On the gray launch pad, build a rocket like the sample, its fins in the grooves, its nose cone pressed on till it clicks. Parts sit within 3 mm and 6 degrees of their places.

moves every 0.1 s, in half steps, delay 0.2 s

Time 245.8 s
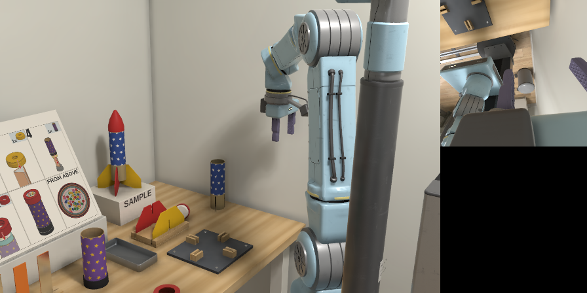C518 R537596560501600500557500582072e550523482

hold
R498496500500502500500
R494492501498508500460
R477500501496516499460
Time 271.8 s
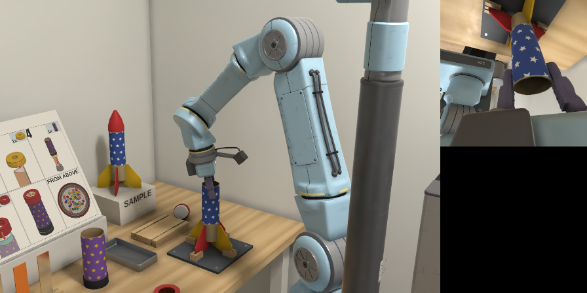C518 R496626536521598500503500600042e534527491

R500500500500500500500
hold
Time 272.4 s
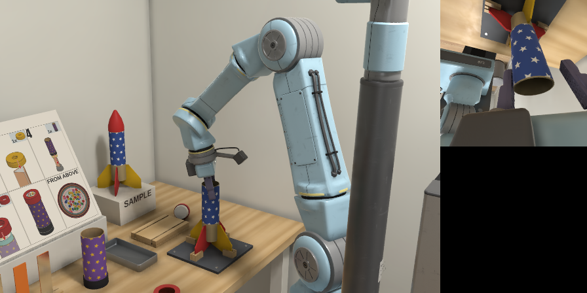C518 R496626536522598499503500600060e533527491

R499450494
R498444501500504500500
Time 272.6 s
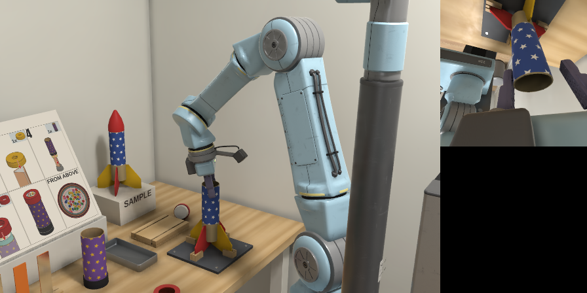C518 R496623535522598499503500600060e535527489

R493460513498512500500
R488482524498520500500
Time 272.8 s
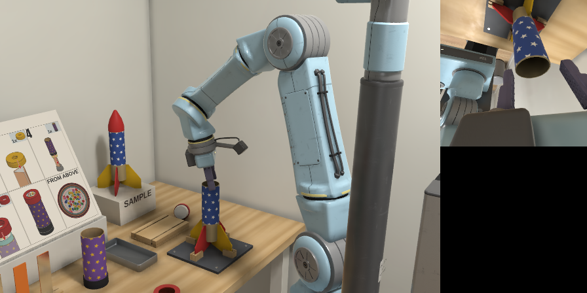C518 R496616535522598499504500600060e536526486

R484496535497528497500
R483498539497534497500e481518547
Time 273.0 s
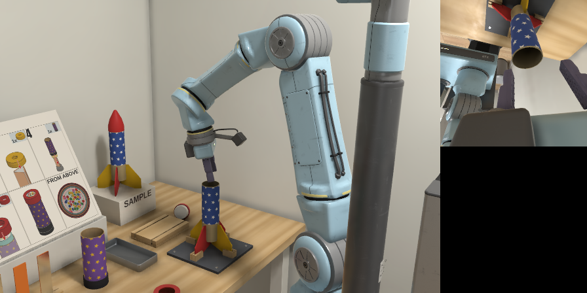C518 R494614538522598497511501599060e535526488

R480500543499536498500
R480500543499536498500
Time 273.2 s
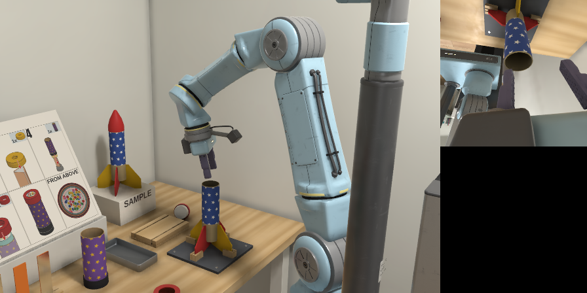C518 R492614543522597492528502596060e533528493

R478500540497534497500
R478500540497534497500
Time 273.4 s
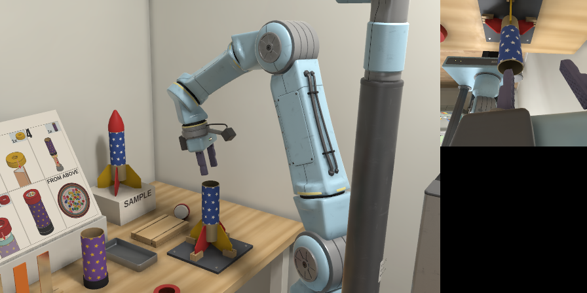C518 R490614547522597489537502593060e531530498

R478500542496536499500
R478502542498536500500
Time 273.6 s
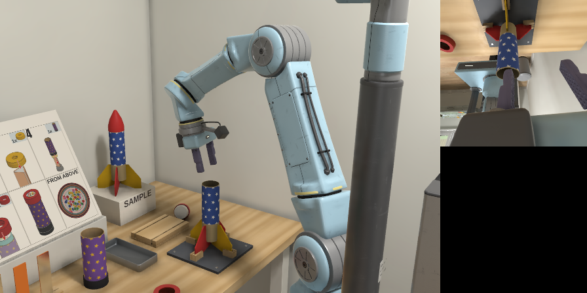C518 R488614552521597485549503587060e528533502

R480506543499536498500
R478512542497536497497
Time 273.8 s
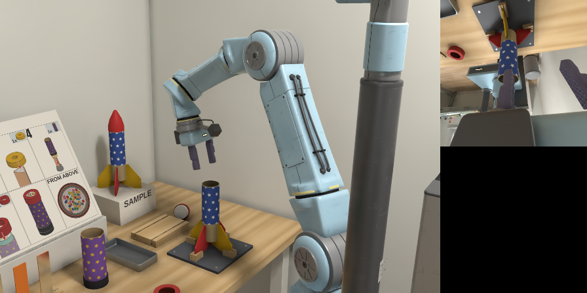C518 R486614556519596481561503579060e526536507

R478520542497534497500
R478526542497534497500
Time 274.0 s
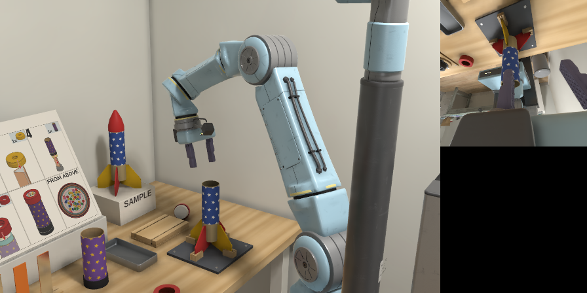C518 R483615561517596478571503570060e523539512

R476536542499536498500
R476544544499536498500
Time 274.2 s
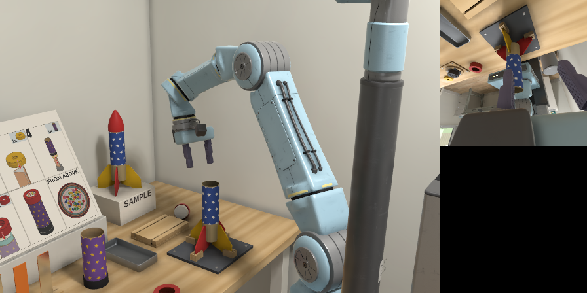C518 R481618566516595474580503560057e520543516

R476548542498534500500
R478550542496534499500
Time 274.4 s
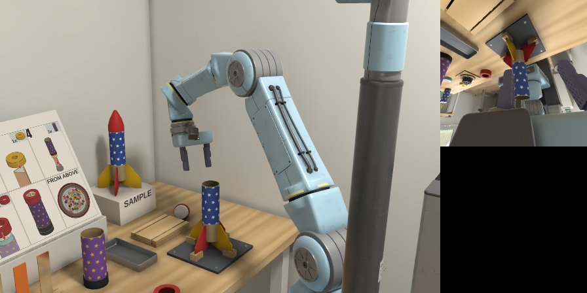C518 R478623570513595472588502548057e517548521

R478550542497536497500
R476554544499536498500
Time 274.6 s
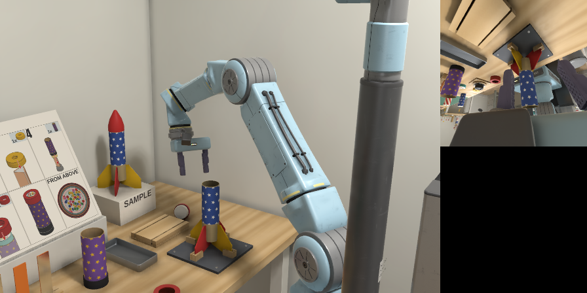C518 R476628575509595469593503536057e515553526

R474552543499534498500
R476552544499536498500
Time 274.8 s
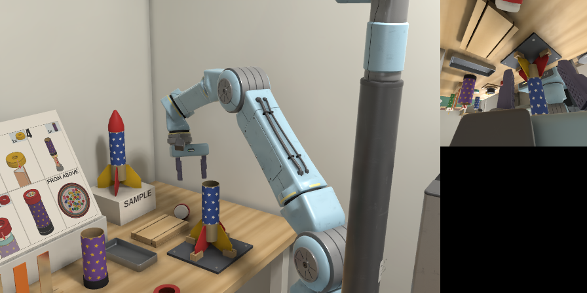C518 R473634580506594467597502523057e512559531

R476550542499534498500
R479546538498532500500
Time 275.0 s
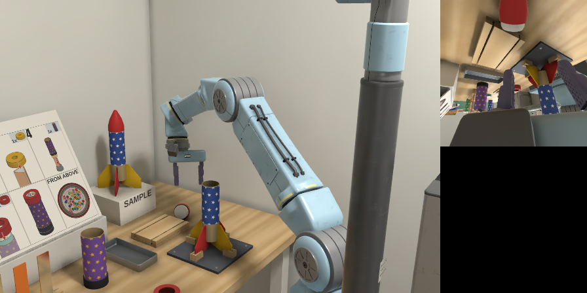C518 R471640585503594466600500509057e510566535

R485536529498524500500
R491524521498516500500
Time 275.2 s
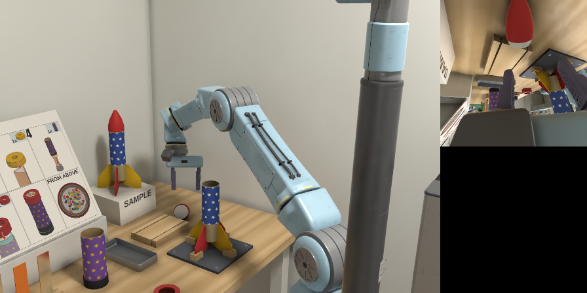C518 R468645589499594465600500497057e508573539

R494510509500508500500
hold
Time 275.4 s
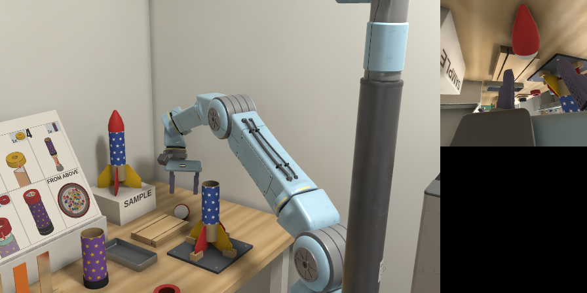C518 R467648591497593465600499491057e507576541

hold
hold
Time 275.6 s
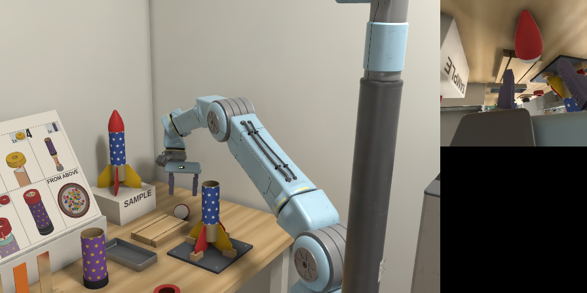C518 R467648591497593465599499489057e507577541

R500510498
R501522496
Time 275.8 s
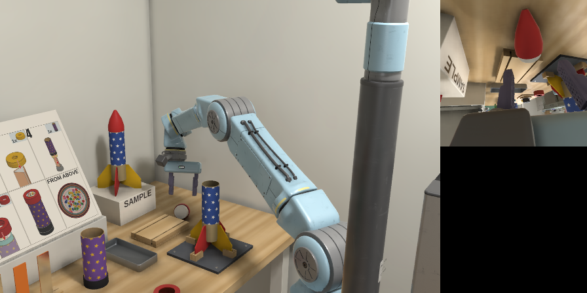C518 R467648591497594465599500489057e507577541

R501538494
R502548492
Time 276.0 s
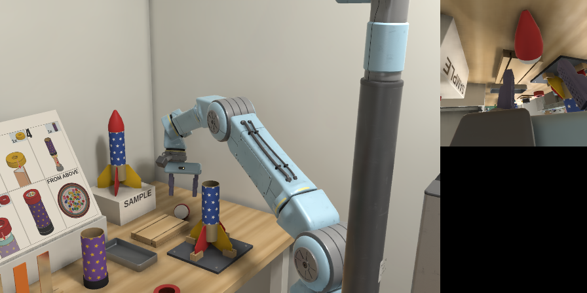C518 R467651591497594465599500489057e507577541

R504544493
R503534495
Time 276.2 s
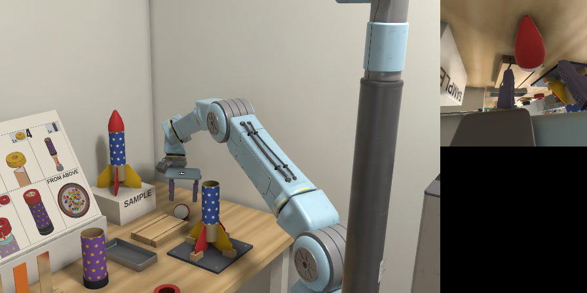C518 R467656590497593465599500489057e507578542

R503528497
R502522499
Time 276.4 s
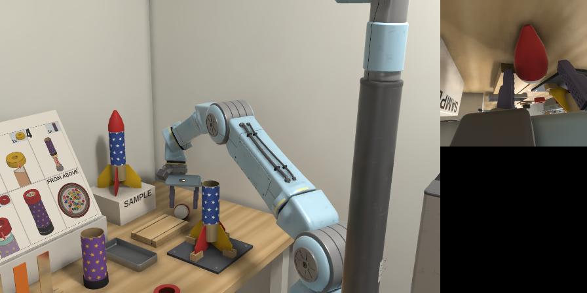C518 R468660589497594465599500489057e507579542

R502512499
hold
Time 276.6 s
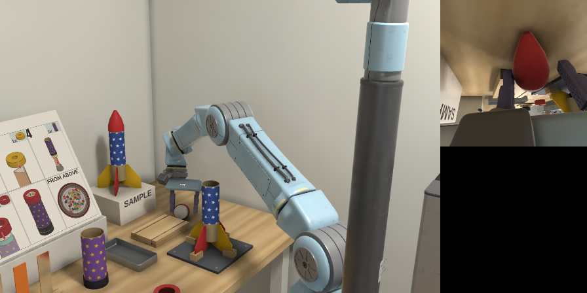C518 R468662589497594465599500489057e506580542

hold
R500498502500500500485
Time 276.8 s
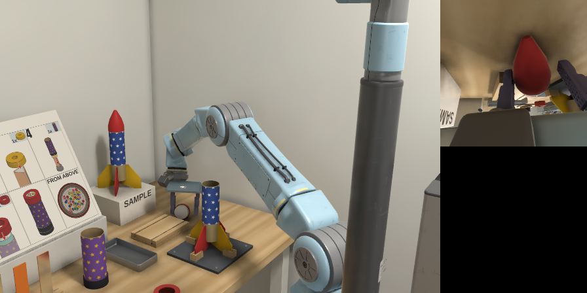C518 R468663589497593465599500489057e506580542

hold
R500500500
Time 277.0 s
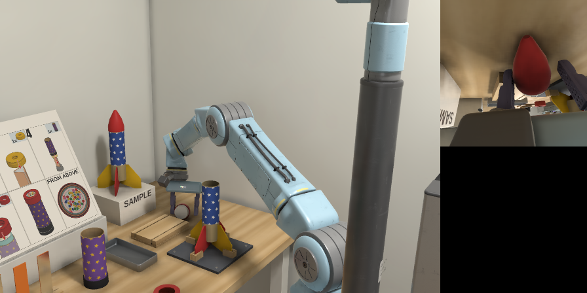C518 R468663589497594465599500489053e506580542

hold
hold
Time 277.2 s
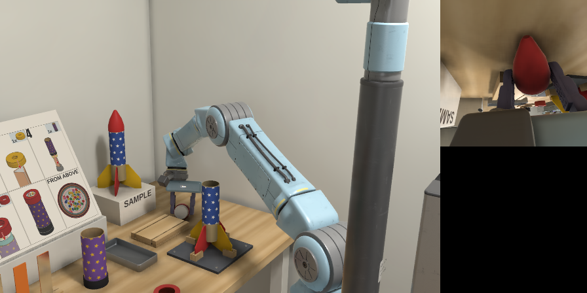C518 R468663589497594465599500489044e506580542

R500500500500500500497
hold
hold
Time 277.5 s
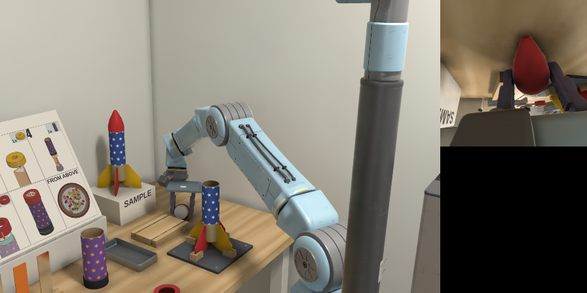C518 R468663589497594465599500489043e506580542

R500486500
R500468498502500499500
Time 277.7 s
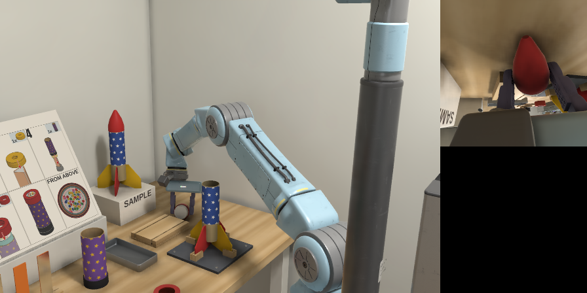C518 R468663589497594465599500489043e506580542

R504448493507502496500
R507436487514504493500
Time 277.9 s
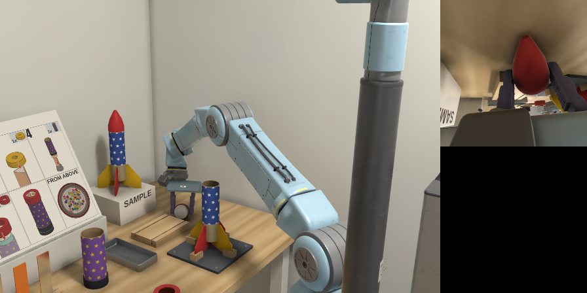C518 R468661589497594465599500489043e507578541

R512438482523506489500
R516444477530508486500
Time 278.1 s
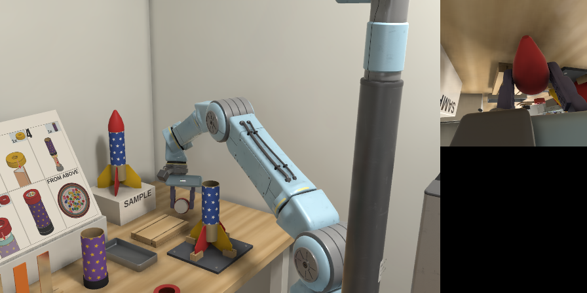C518 R468654588498595468599498488043e507571537

R516448473530510486500
R516448473532510485500
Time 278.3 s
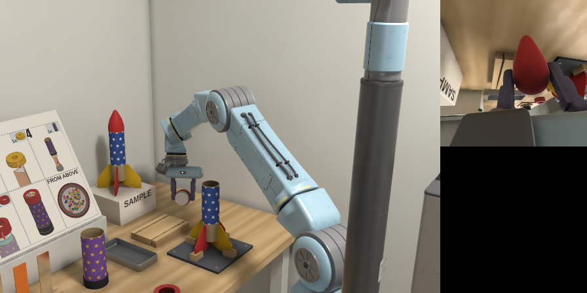C518 R470648586502598478599495485043e506563530

R516450475532508485500e500440428
R516448475532508485500
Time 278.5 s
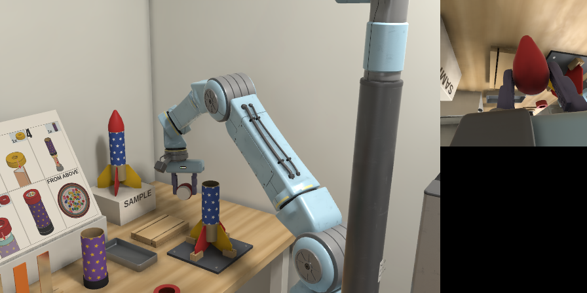C518 R472642583507599490598491481043e506555522

R520446474532510485500
R516446473530510484500
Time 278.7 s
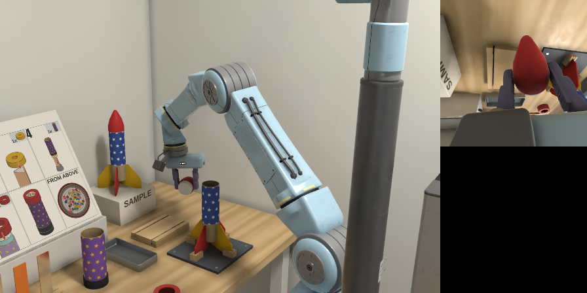C518 R473636580512599502597489477043e506549514

R516446473533508483500
R518448475532508485500
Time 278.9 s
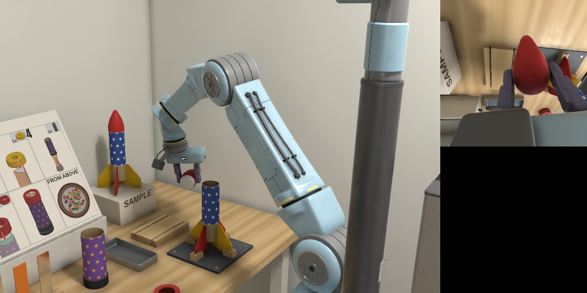C518 R475630577518597513595486472043e506544506

R518450473532510485500
R518456475530510484500
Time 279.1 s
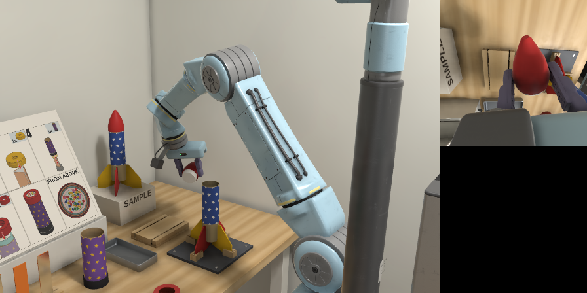C518 R477624574524594525593484467043e506540498

R516464473530510484500
R516470473532510485500
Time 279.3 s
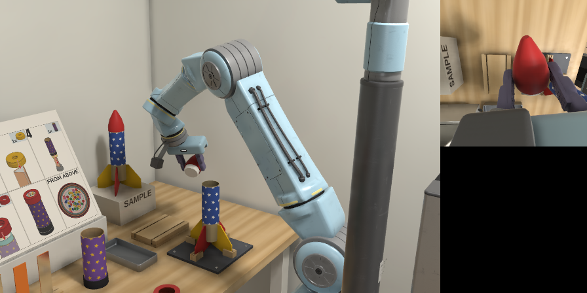C518 R479619572530589535591484462043e505538491

R516480473533510483500
R516488473533510483500
